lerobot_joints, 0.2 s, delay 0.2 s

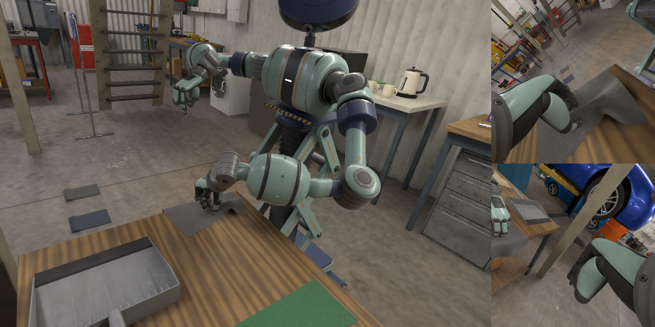R joints 85 64 -76 143 -127 77 -113, 449 -173 1056, 17 5 -99, 95 25 17, 0, tips 21 44 80, 18 48 125, 6 44 74, -10 40 66. L joints 49 43 -52 94 90 -74 -54, 518 163 865, 1 -1 -100, 0 100 -1, 21, tips 16 -32 123, 23 -68 125, 6 -67 124, -10 -41 61. Torso joints 408. Camera 849 758 1379, -53 -71 -46, -82 56 9
{"right_j1.pos": 84.9, "right_j2.pos": 63.7, "right_j3.pos": -75.7, "right_j4.pos": 143.2, "right_j5.pos": -126.9, "right_j6.pos": 77.1, "right_j7.pos": -113.3, "right_grip.pos": 0, "right_thumb_x.pos": 20.8, "right_thumb_y.pos": 44.0, "right_thumb_z.pos": 80.2, "right_index_x.pos": 17.5, "right_index_y.pos": 48.0, "right_index_z.pos": 124.6, "right_middle_x.pos": 6.1, "right_middle_y.pos": 43.7, "right_middle_z.pos": 74.3, "right_ring_x.pos": -9.8, "right_ring_y.pos": 40.0, "right_ring_z.pos": 65.9, "left_j1.pos": 48.7, "left_j2.pos": 42.8, "left_j3.pos": -51.8, "left_j4.pos": 93.6, "left_j5.pos": 90.1, "left_j6.pos": -73.9, "left_j7.pos": -54.1, "left_grip.pos": 22, "left_thumb_x.pos": 16.2, "left_thumb_y.pos": -31.6, "left_thumb_z.pos": 122.6, "left_index_x.pos": 23.1, "left_index_y.pos": -67.5, "left_index_z.pos": 124.7, "left_middle_x.pos": 6.3, "left_middle_y.pos": -67.2, "left_middle_z.pos": 123.9, "left_ring_x.pos": -9.9, "left_ring_y.pos": -40.5, "left_ring_z.pos": 60.9, "t1.pos": 408.2}

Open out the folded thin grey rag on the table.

{"right_j1.pos": 84.9, "right_j2.pos": 63.6, "right_j3.pos": -75.8, "right_j4.pos": 143.1, "right_j5.pos": -126.9, "right_j6.pos": 77.2, "right_j7.pos": -113.3, "right_grip.pos": 0, "right_thumb_x.pos": 21.3, "right_thumb_y.pos": 44.5, "right_thumb_z.pos": 79.8, "right_index_x.pos": 17.5, "right_index_y.pos": 47.8, "right_index_z.pos": 124.8, "right_middle_x.pos": 6.5, "right_middle_y.pos": 43.8, "right_middle_z.pos": 74.8, "right_ring_x.pos": -9.8, "right_ring_y.pos": 40.0, "right_ring_z.pos": 65.8, "left_j1.pos": 48.3, "left_j2.pos": 43.7, "left_j3.pos": -51.3, "left_j4.pos": 93.1, "left_j5.pos": 90.8, "left_j6.pos": -74.0, "left_j7.pos": -55.5, "left_grip.pos": 23, "left_thumb_x.pos": 15.0, "left_thumb_y.pos": -28.8, "left_thumb_z.pos": 123.7, "left_index_x.pos": 23.1, "left_index_y.pos": -66.6, "left_index_z.pos": 124.8, "left_middle_x.pos": 6.3, "left_middle_y.pos": -65.4, "left_middle_z.pos": 124.8, "left_ring_x.pos": -9.9, "left_ring_y.pos": -41.0, "left_ring_z.pos": 58.6, "t1.pos": 408.1}
